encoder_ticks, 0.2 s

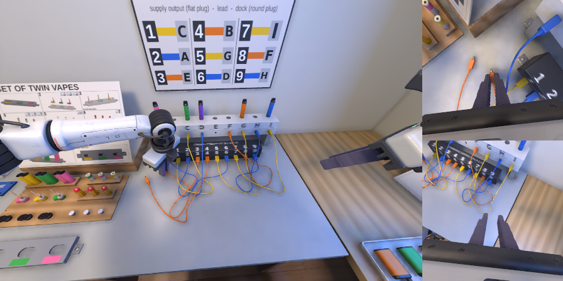R joints 127 97 -100 138 97 -85 23, 363 -328 216, 44 17 -88, 34 -94 -1, 26. L joints 88 28 -99 95 -105 89 -50, 497 163 30, 12 22 -97, 88 -48 0, 11. Torso joints 323. Base. Head -4 42. Camera 153 -5 499, 74 -5 -67, -6 -100 0
3492,3153,908,3616,3147,1081,2308,26,3044,2369,922,3128,858,3064,1476,11,323,0,0,2048,2008,2530

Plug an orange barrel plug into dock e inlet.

3492,3153,908,3616,3147,1081,2308,26,3065,2426,927,3264,867,3089,1497,0,323,0,0,2048,2008,2530
